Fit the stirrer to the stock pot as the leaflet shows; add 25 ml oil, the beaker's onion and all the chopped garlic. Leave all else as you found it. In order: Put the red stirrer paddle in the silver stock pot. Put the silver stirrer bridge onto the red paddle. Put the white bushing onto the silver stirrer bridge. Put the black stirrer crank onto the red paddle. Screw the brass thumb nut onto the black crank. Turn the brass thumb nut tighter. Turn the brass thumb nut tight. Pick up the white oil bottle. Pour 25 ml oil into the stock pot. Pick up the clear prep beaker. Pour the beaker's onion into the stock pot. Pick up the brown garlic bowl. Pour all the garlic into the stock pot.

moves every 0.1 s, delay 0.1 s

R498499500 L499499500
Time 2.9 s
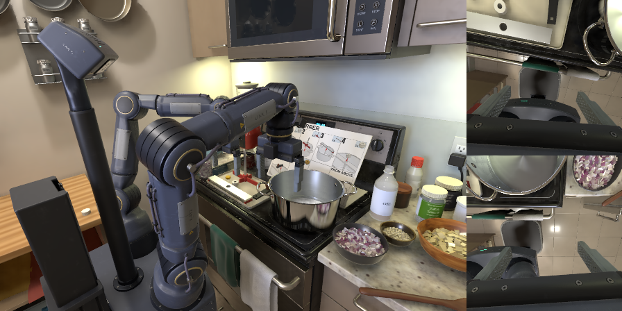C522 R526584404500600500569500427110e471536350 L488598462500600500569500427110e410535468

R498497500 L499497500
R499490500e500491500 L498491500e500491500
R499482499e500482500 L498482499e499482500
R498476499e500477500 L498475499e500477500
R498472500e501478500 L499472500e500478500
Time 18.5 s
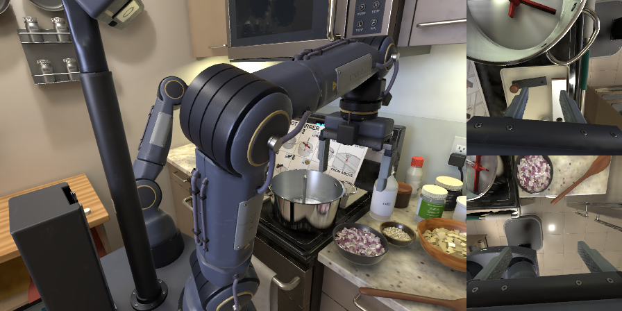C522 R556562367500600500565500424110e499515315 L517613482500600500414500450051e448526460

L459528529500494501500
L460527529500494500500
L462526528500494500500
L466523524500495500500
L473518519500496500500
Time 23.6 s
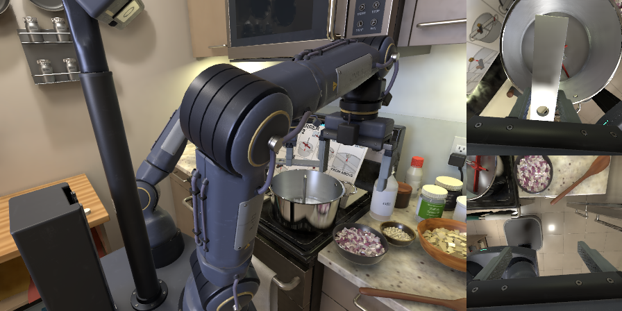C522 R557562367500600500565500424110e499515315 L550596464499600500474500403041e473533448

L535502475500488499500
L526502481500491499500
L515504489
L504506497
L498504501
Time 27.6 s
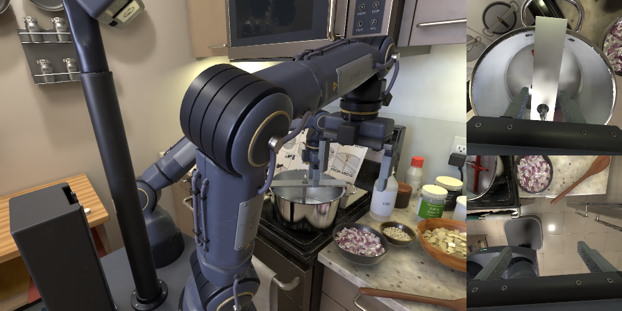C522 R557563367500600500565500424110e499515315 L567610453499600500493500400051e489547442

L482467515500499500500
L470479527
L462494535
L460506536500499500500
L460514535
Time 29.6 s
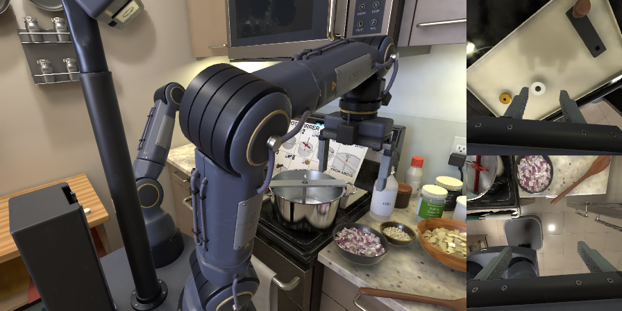C522 R556562367500600500565500424110e499515315 L496630513500600500498500400051e444532470

L497500501
hold
hold
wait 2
L501499499
hold
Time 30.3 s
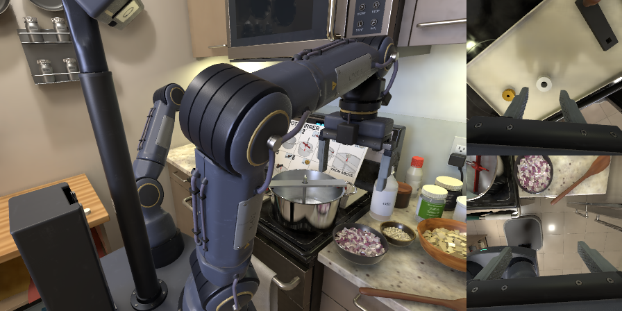C522 R556562367500600500565500424110e499515315 L494631515500600500498500400051e443532470

hold
hold
L500513499
L500526499
L500526500
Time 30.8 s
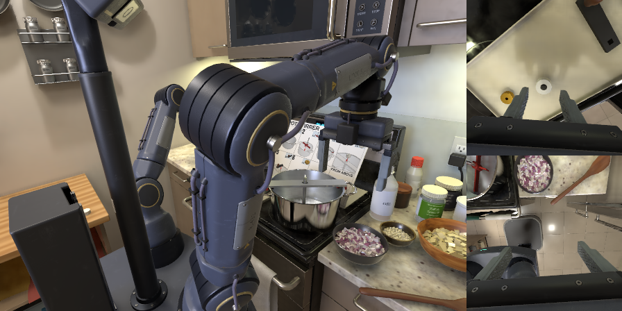C522 R556562367500600500565500424110e499515315 L495635515500600500498500400051e444533471

L500517500
L499508499
L499502499
hold
hold
L499499499500500499460
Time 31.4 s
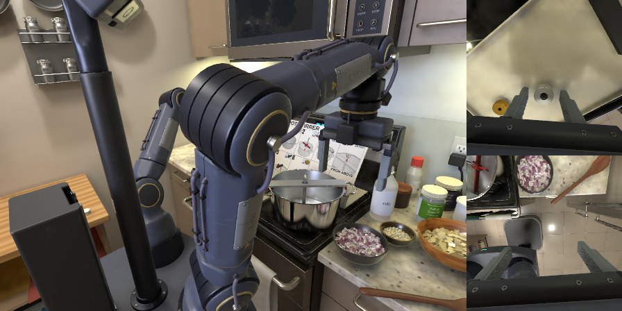C522 R556562367500600500565500424110e499515315 L495641515500600500498500400051e447536474

L499499499500500499460
L499499499500500500460
L500499500
hold
L499499499500500500461
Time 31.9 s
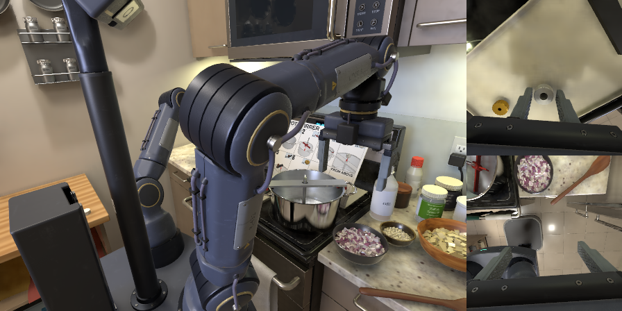C522 R556562367500600500565500424110e499515315 L495641515500600500498500400031e447536474

hold
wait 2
L500499500
L500497500
L499491499
L500484498
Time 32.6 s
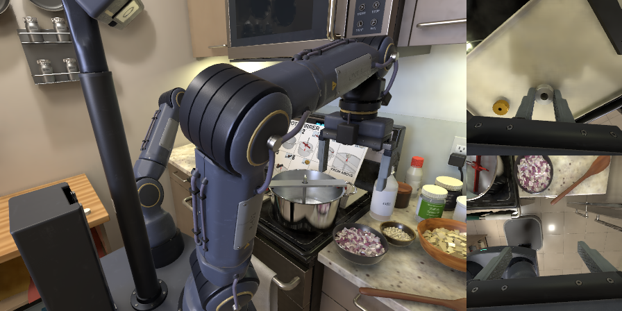C522 R556562367500600500565500424110e499515315 L495641515500600500498500400029e447536474

L508475491
L516470482500501500500
L524470474
L528472469
L531473467
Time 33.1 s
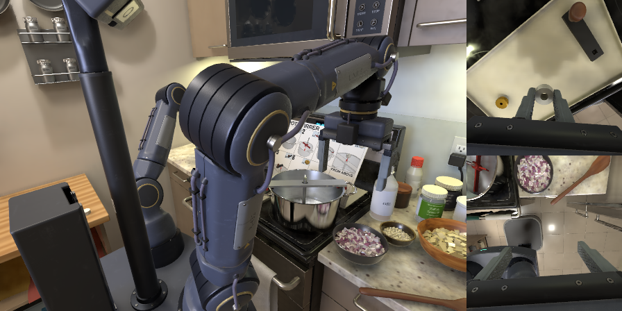C522 R556562367500600500565500424110e499515315 L501629509500600500497500400029e446531468

L530474467500501500500
L530474467
L530474467
L530474467
L530475467500501500500
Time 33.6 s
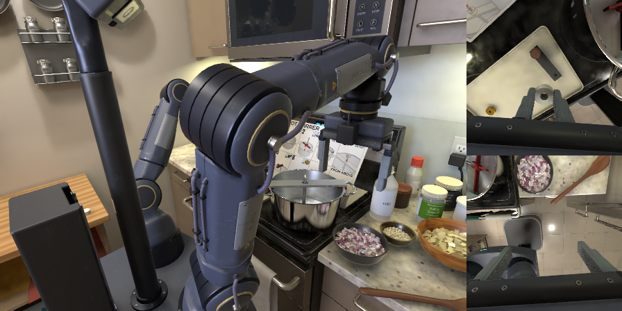C522 R556562367500600500565500424110e499515315 L518615492500600500496500400029e452528460

L530476468
L530476468
L531476466500501500500
L531477466
L530478467
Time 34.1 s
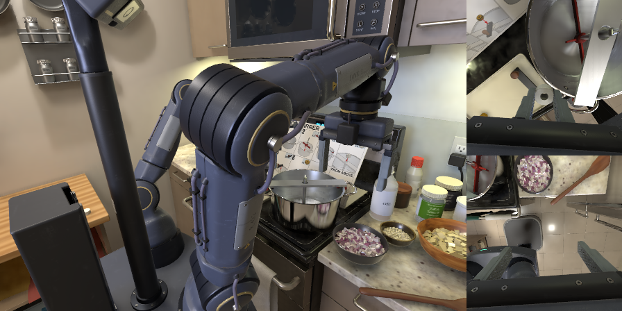C522 R556562367500600500565500424110e499515315 L536602475500600500495500400029e462529453

L530478467
L530478467500501500500
L530478467
L526481472
L519487478
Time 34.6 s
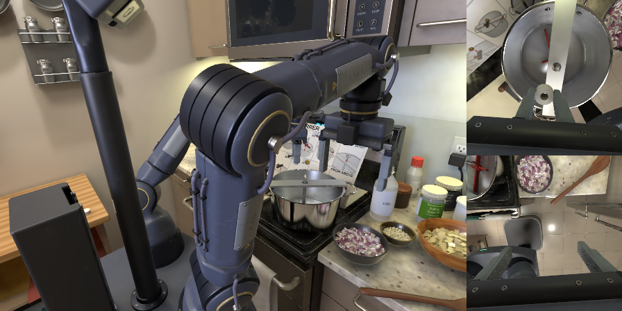C522 R557562367500600500565500424110e499515315 L554590459499600501493501400029e477535444

L510496488
L502503496
L499505501
L498503501
hold
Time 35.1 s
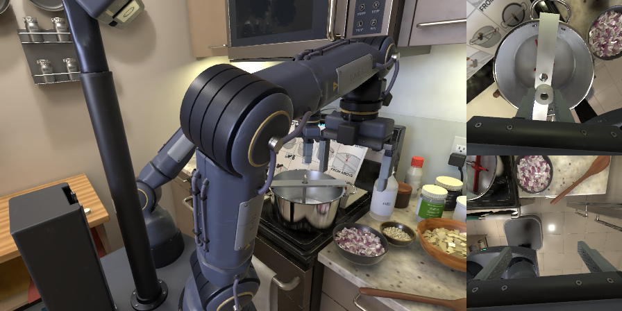C522 R557562367500600500565500424110e499515315 L560589453499600501493501400029e483539441

L498500500500501499500
hold
hold
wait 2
L498499501
hold
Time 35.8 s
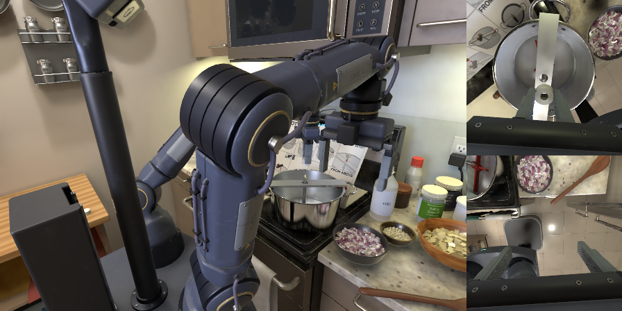C522 R557562367500600500565500424110e499515315 L559589453500600501493501400029e482538441

hold
hold
L498504500
L498509500
L498515501
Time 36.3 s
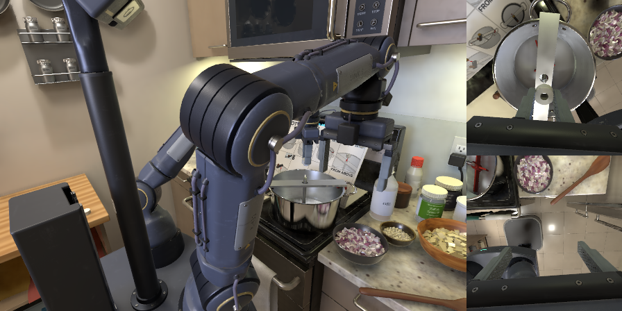C522 R557562367500600500565500424110e499515315 L559591453500600501493501400029e482538441

L498517501
L498520500
L498519500
L498516500
L498510500
